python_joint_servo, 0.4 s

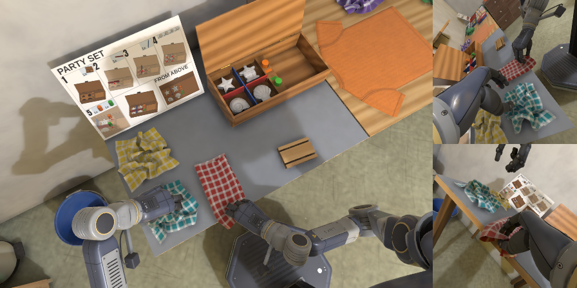R joints 40 11 -114 115 -40 -68 54, 343 104 19, 42 20 -89, 80 39 46, 11, tips 16 34 124, 24 61 125, 6 59 125, -10 40 67, -21 39 60. L joints 66 79 -68 87 112 -97 -64, 432 278 163, 0 0 -100, -1 100 0, 40, tips 14 -20 124, 24 -74 125, 7 -74 125, -10 -40 66, -22 -39 60. Torso joints 483. Base. Camera 303 173 946, 29 -14 -95, -47 -88 -1
right.servo_j([0.701, 0.197, -1.998, 2.003, -0.695, -1.191, 0.938])
right.gripper.move(0.011)
right.move_thumb(0.016, 0.034, 0.124)
right.move_index(0.024, 0.061, 0.125)
right.move_middle(0.006, 0.059, 0.125)
right.move_ring(-0.010, 0.040, 0.067)
right.move_little(-0.021, 0.039, 0.060)
left.servo_j([1.160, 1.382, -1.187, 1.522, 1.961, -1.690, -1.124])
left.gripper.move(0.040)
left.move_thumb(0.014, -0.020, 0.124)
left.move_index(0.024, -0.074, 0.125)
left.move_middle(0.007, -0.074, 0.125)
left.move_ring(-0.010, -0.040, 0.066)
left.move_little(-0.022, -0.039, 0.060)
torso.move(0.483)
base.move(0.000, 0.000, 0.000)

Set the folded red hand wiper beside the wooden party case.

right.servo_j([0.708, 0.223, -2.030, 2.008, -0.692, -1.208, 0.971])
right.gripper.move(0.000)
right.move_thumb(0.015, 0.040, 0.124)
right.move_index(0.024, 0.054, 0.125)
right.move_middle(0.006, 0.051, 0.125)
right.move_ring(-0.011, 0.040, 0.066)
right.move_little(-0.021, 0.039, 0.059)
left.move_thumb(0.015, -0.020, 0.124)
left.move_little(-0.021, -0.039, 0.060)
